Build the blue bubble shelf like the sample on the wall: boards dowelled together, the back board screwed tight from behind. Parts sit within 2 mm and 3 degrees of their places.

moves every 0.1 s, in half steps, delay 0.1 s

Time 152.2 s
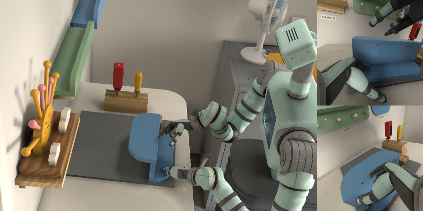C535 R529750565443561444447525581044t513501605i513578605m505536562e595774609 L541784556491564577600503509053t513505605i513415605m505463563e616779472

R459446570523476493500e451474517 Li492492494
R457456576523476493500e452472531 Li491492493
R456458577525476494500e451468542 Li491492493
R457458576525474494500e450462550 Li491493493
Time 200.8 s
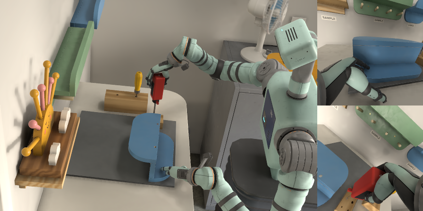C535 R520738626499599487400500507034t498516602i519560605m506565606e588738671 L540784556490564577599504510053t513505605i513416605m505463563e616779472

Li494510501
hold
hold
hold
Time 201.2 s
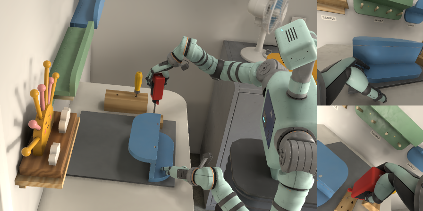C535 R520738626499599487400500507034t498516602i519560605m506565606e588738671 L540784556490564577599504510053t513505605i513416605m505463563e616779472

hold
hold
Li494510502
hold
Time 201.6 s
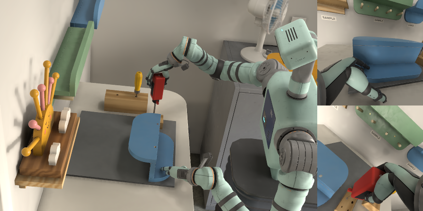C535 R520738626499599487400500507034t498516602i519560605m506565606e588738671 L540784556490564577599504510053t513505605i513416605m505463563e616779472

hold
hold
hold
hold
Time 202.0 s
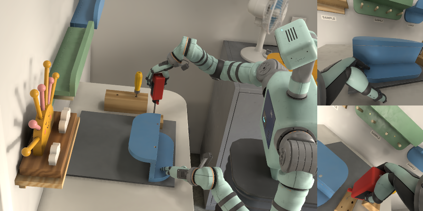C535 R520738626499599487400500507034t498516602i519560605m506565606e588738671 L540784556490564577599503510052t513505605i513417606m505463563e616779472

Li494509500
hold
hold
Li494509500
